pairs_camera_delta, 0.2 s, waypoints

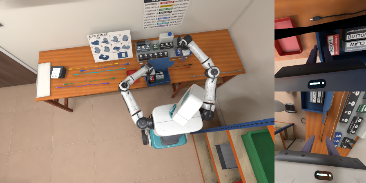R 407 -311 1315, 16 26 95, -15 -95 29, 50. L 99 -129 1505, -1 33 94, 99 -14 6, 25. Base. Camera 2217, 0 -32 -95

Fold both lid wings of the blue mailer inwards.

R: position x=+0 y=+0 z=+0 rotation rx=+0.0 ry=+0.0 rz=+0.1 | L: position x=-1 y=-9 z=-30 rotation rx=+0.0 ry=-0.3 rz=-0.9 | base forward=+0 left=+0 turn_left=+0.0
